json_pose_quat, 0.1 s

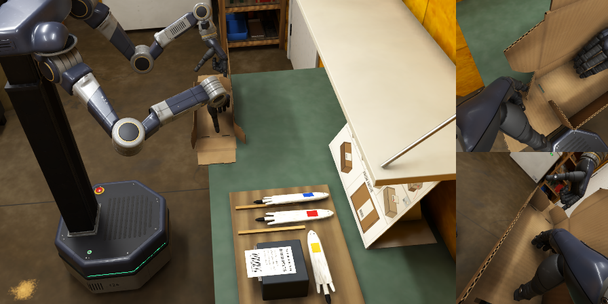R 521 -120 856, 8 1 -100, 6 100 2, 92, tips 15 -7 124, 21 100 125, 4 100 125, -12 101 121, -28 99 105. L 517 106 900, -44 -37 -82, -90 22 39, 73, tips 16 13 123, 15 -107 123, 6 -43 74, -10 -40 66, -21 -39 60. Base. Camera 494 -1429 1870, 3 74 -67, 99 -9 -5
{"right": {"position": [0.521, -0.120, 0.856], "rotation": [0.039, 0.030, 0.999, 0.007], "gripper": 0.092, "thumb": [0.015, -0.007, 0.124], "index": [0.021, 0.100, 0.125], "middle": [0.004, 0.100, 0.125], "ring": [-0.012, 0.101, 0.121], "little": [-0.028, 0.099, 0.105]}, "left": {"position": [0.517, 0.106, 0.900], "rotation": [0.302, 0.625, -0.720, -0.008], "gripper": 0.073, "thumb": [0.016, 0.013, 0.123], "index": [0.015, -0.107, 0.123], "middle": [0.006, -0.043, 0.074], "ring": [-0.010, -0.040, 0.066], "little": [-0.021, -0.039, 0.060]}, "base": [0.000, 0.000, 0.000]}

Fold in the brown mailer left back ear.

{"right": {"position": [0.520, -0.120, 0.838], "rotation": [0.032, 0.033, 0.999, 0.002], "gripper": 0.077, "thumb": [0.018, 0.005, 0.127], "middle": [0.002, 0.104, 0.126], "little": [-0.028, 0.101, 0.105]}, "left": {"position": [0.505, 0.078, 0.899], "rotation": [0.269, 0.640, -0.718, -0.046], "gripper": 0.072, "index": [0.015, -0.105, 0.124], "middle": [0.007, -0.043, 0.074]}}
